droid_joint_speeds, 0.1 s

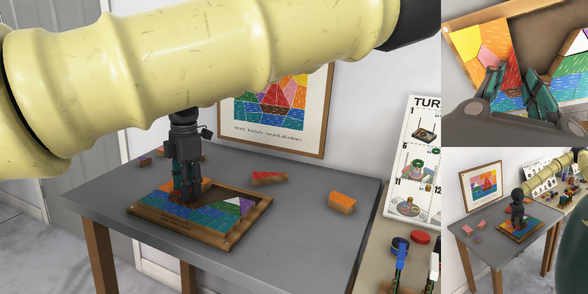R joints 111 46 55 124 -88 -66 -74, 598 -165 48, 0 0 -100, -55 -84 0, 40. Torso joints 654. Base. Camera 0 -597 455, 81 45 -38, 48 -87 -1

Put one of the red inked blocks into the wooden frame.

[0.00, 0.00, 0.00, 0.00, 0.00, 0.00, 0.00, 0.51, 0.000, 0.000, 0.000, 0.00]
